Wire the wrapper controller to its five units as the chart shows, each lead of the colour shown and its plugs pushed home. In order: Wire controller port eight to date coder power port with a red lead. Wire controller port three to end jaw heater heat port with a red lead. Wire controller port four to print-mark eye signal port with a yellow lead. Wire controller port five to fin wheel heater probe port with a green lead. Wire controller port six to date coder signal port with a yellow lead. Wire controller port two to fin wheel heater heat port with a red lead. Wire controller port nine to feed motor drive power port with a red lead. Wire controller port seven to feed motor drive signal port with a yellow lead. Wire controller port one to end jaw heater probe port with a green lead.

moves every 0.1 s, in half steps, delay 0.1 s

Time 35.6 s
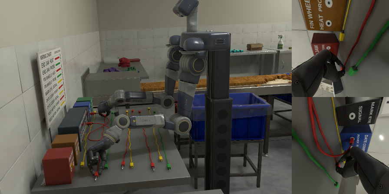C515 R425645692493571570400500491001t515535624i516558625m507544566r490540558l479540553e528620680 L443645503507571430599501510002t515466624i517443625m506456567r491460559l479460553e537620568

R502472498500498500500m500500497r500501498 L502474500m500500497l500499498
R503450492500496500500 L502452500498506498500m500499498r499499499
R507448472500488500500m500501498r499501499l500501499 L502446498496518496500
R508456451500478500500 L504452498495528493500
R510464433500472500500 L504462496495530493500t503485495m500499499r500498499l500499500
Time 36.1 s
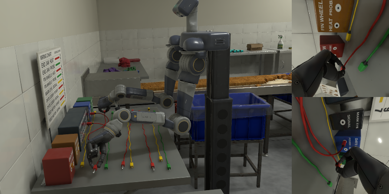C515 R425636688489571569401500484002t515535624i516558625m507545563r490542556l478541551e527620679 L443635503502570428600498501002t515466624i517442625m506455564r490458556l478459551e537619567

R511470421500466500500 L502472496495530493500
R512472417500464500500 L502474496495530493500
R512472417500464502500 L504474496495530493500
R511474419500464500500 L504474496495534493500
R513474419500464500500 L502476496493536493500
